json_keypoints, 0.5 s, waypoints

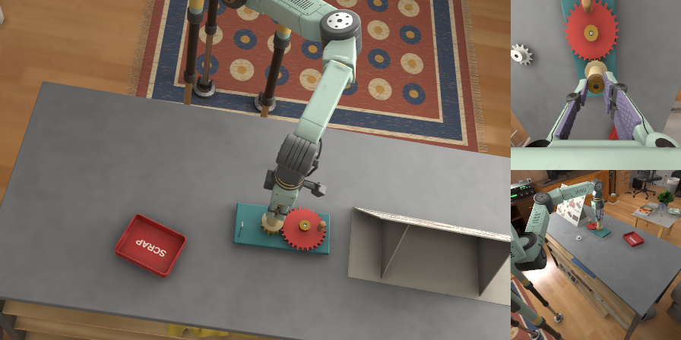R 783 244 129, 0 0 -100, 100 3 0, 26. Base. Camera 1463 173 1461, -50 0 -87, -23 96 13
{"arm": {"points": [783.5, 244.1, 249.3, 760.5, 243.2, 129.3, 806.2, 244.8, 129.2]}, "base": [0.0, 0.0, 0.000]}

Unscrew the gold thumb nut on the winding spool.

{"arm": {"points": [784.4, 244.8, 249.3, 774.9, 228.6, 129.4, 793.8, 260.3, 129.3]}, "base": [-0.1, -0.1, 0.000]}
